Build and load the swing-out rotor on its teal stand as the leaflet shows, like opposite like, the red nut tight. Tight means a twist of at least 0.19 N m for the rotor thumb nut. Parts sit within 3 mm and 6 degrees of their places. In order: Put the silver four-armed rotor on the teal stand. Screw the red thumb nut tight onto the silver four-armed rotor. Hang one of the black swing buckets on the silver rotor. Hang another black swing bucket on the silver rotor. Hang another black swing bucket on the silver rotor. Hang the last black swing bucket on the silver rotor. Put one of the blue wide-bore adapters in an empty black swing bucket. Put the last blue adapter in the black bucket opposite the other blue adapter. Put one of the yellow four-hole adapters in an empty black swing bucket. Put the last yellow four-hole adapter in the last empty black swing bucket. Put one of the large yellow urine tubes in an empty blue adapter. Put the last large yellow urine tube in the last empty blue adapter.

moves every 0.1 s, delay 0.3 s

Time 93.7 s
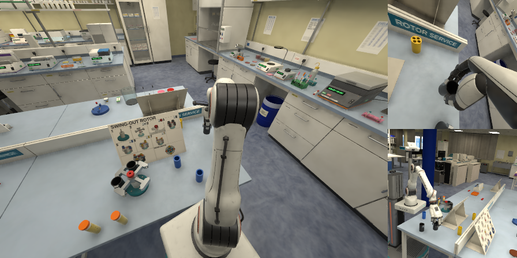C543 R529652423498598478506522597044t522535676i534601678m509601678r486561579l469559572e526540311

R466492463500510499500m500486495
R463491461500511500500
R463492461499512500500
R463493460499513500500
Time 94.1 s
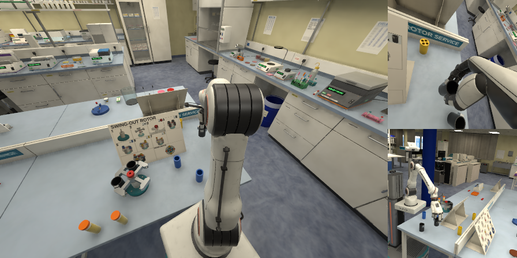C543 R518649412497598479515521597044t521536676i534600678m508601678r486561579l469559572e522535300

R463493460499514500500
R463492461499514500500
R463493461498515500500
R463493460498515500500
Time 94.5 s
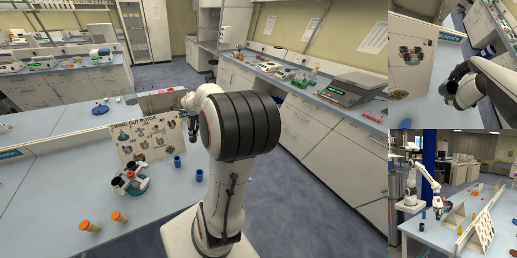C543 R502646396493598482533519592044t522536676i534600678m509601677r486561579l469559572e520531284

R463493461498514500500
R463493461498514500500
R463493462498513500500
R462493461498513500500
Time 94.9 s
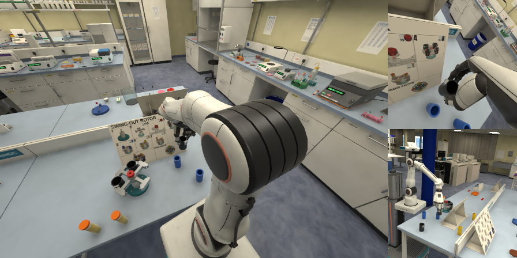C543 R486643379489598485554518582044t522536676i534600678m509601677r486561579l469559572e522531275

R462494460498512500500
R464495461497511500500
R464496462497510501500
R466498465498508501500
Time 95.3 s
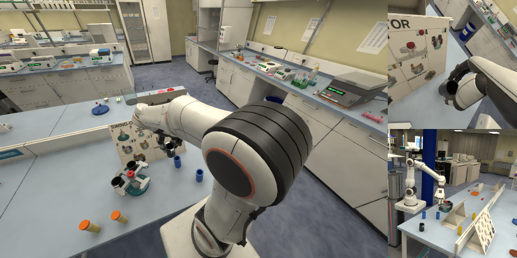C543 R469640362487599489570517569044t522536676i534600678m509601677r486561579l469559572e522531274

R471501470498505501500
R479504477497503501500
R487507486
R493507493
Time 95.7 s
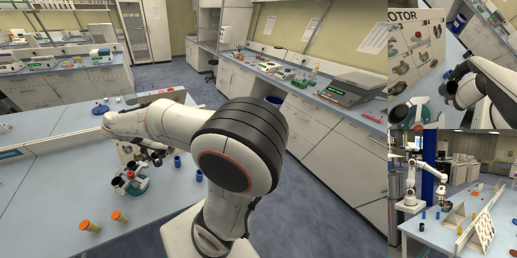C543 R453638347486599491580517557044t522536676i534600678m509601677r486561579l469559572e519531276

hold
hold
hold
hold
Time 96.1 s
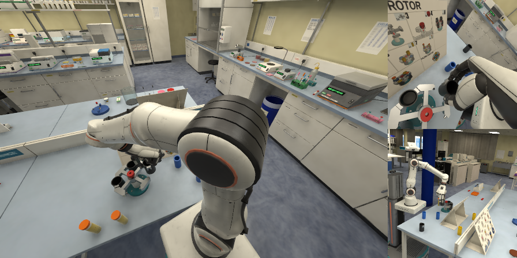C543 R446641339485598490582518555044t522536676i534600678m509601677r486561579l469559572e515531278

hold
hold
hold
R502499501
hold
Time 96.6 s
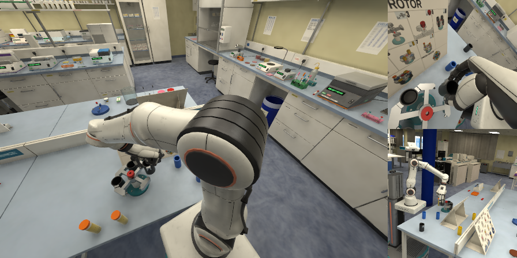C543 R446641339485598489581519555044t522536676i534600678m509601677r486561579l469559572e515531278

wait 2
R501504501501502499500
R500509502502502498500
R498512501501501499500
R497513499
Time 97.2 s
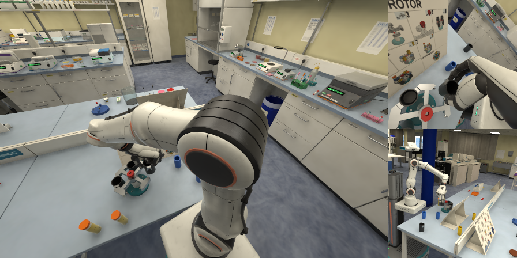C543 R446641340485598489581519555044t522536676i534600678m509601677r486561579l469559572e515531278

R495515497
R493515496
R493514496
R494513497
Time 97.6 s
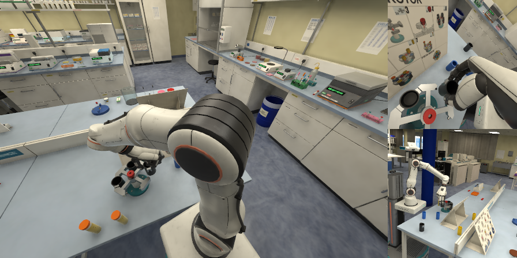C543 R445646340486599491583517553044t522536676i534600678m509601677r486561579l469559572e511532280

R496512498
R498511499
R500509499
R501508500
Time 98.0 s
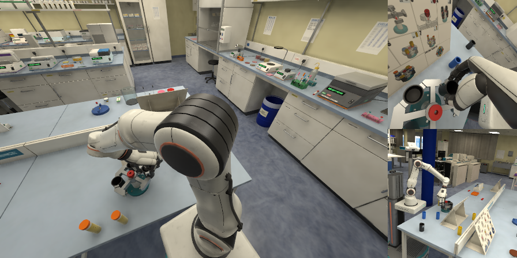C543 R442653338486599491583517554044t522536676i534600678m509601677r486561579l469559572e506533282

R501506500
R501504500
R501503500
R501503500
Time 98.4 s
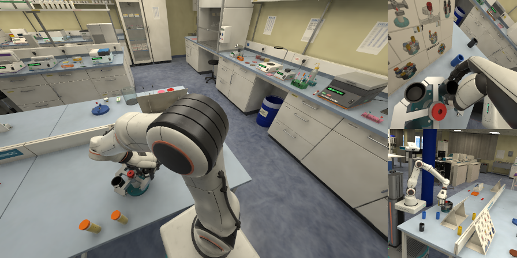C543 R441658338486599490583517553044t522536676i534600678m509601677r486561579l469559572e503534283

hold
hold
hold
Rt502513497i499493499m500493498
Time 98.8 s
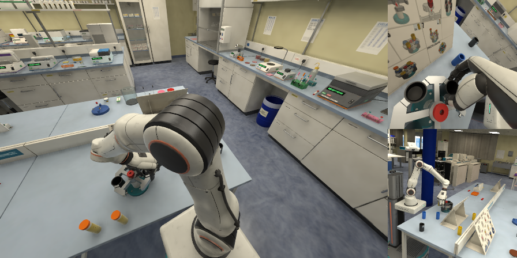C543 R441660338486599490583517554044t522536676i534600678m509601677r486561579l469559572e502534284

Rt500499500i500499500m500499500
R501498500i500501500m500501500
R501496500t500499500i500502500m500502500
R501487500t500499500i500502500m500502500
R503477501t500498500i500503500m500503500
R512472507500495500500t500497500i500503500m500503500
R522474514500490500500t500496500i500502500m500502500r500499502l501498503
